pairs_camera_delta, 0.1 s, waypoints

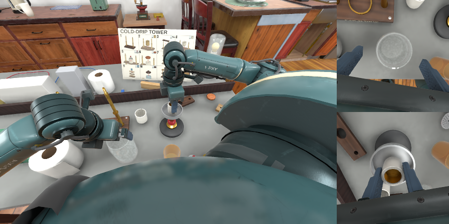R 17 -25 514, 0 64 77, 23 75 -62, 37. L -184 80 407, 0 35 94, 100 2 -1, 110. Base. Head -38 50. Camera 539, 0 -64 -77

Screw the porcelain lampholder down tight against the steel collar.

R: position x=+1 y=-2 z=+0 rotation rx=-0.1 ry=+0.1 rz=-0.6 grip=+12 | L: position x=+0 y=-1 z=+1 rotation rx=+0.1 ry=+0.2 rz=+0.2 | base forward=+0 left=+0 turn_left=+0.0 | head pan=+0.1 tilt=+0.0
